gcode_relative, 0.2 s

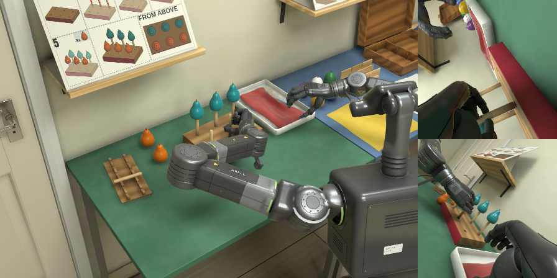R 644 32 95, 15 56 -82, 17 80 58, 62, tips 15 8 124, 21 85 125, 4 85 125, -13 86 121, -27 88 109. L 619 299 91, 74 60 -30, -64 77 -4, 2, tips 18 -34 106, 18 -57 108, 7 -44 67, -10 -42 60, -21 -40 55. Base. Camera -673 643 1083, 77 -16 -62, -21 -98 0

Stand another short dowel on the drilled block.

T1 G91 G1 X0.0 Y0.0 Z0.0 A0.0 B0.0 C0.0 S62.7
T2 G91 G1 X-0.2 Y0.4 Z-0.3 A0.0 B0.0 C0.0 S0.0
